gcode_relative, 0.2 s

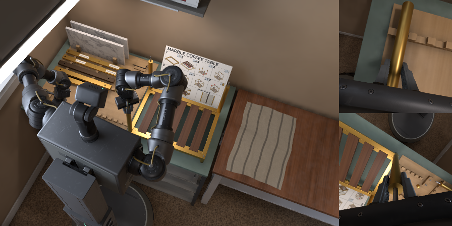R 385 45 313, 0 -1 -100, -76 65 0, 25. L 350 547 34, -4 42 -90, 100 9 0, 25. Base. Camera -343 -457 1849, 46 17 -87, 44 -90 5

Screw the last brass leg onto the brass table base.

T1 G91 G1 X0.3 Y0.2 Z2.0 A-0.2 B0.1 C0.2 S45.5
T2 G91 G1 X0.6 Y-1.4 Z25.5 A0.0 B0.0 C0.0 S0.0
